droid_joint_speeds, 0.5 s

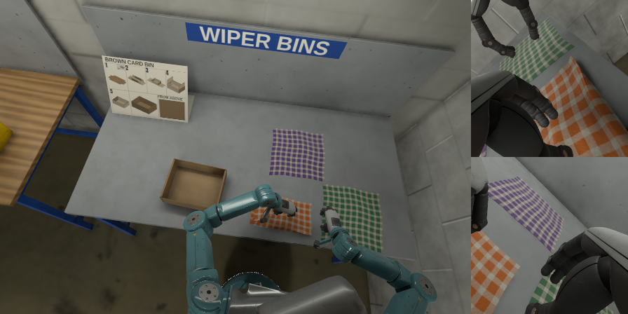R joints 59 46 -65 136 22 -92 71, 458 -151 923, 16 1 -99, 99 6 16, 38, tips 15 20 124, 21 74 126, 4 74 125. L joints 58 25 -58 99 69 -69 -22, 463 11 870, 0 -3 -100, -17 99 -3, 37, tips 15 -21 124, 21 -73 125, 4 -73 125. Torso joints 279. Base. Camera 141 211 1978, 44 6 -90, 22 -98 5

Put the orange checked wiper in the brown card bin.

[0.06, 0.15, 0.14, -0.19, 0.13, 0.32, -0.21, 0.59, 0.000, 0.000, 0.000, 0.000, 0.000, 0.000, 0.000, 0.000, 0.000, -0.05, -0.04, -0.04, -0.13, 0.01, 0.06, -0.18, 0.62, 0.000, 0.000, 0.000, 0.000, 0.000, 0.000, 0.000, 0.000, 0.000, 0.000, 0.000, 0.000, 0.000]
